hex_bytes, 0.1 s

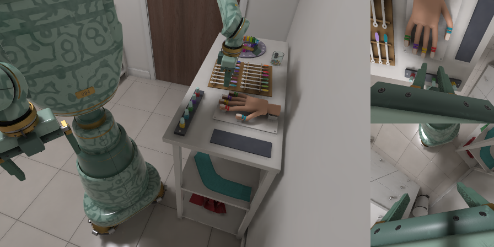R -312 429 293, 0 100 0, 81 0 59, 110. L 161 519 721, 1 100 0, -31 0 -95, 25. Base. Camera 1486, 0 72 69, 100 0 0

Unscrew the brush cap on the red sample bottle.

8008008008008008000008018008008027F3800C57800800800
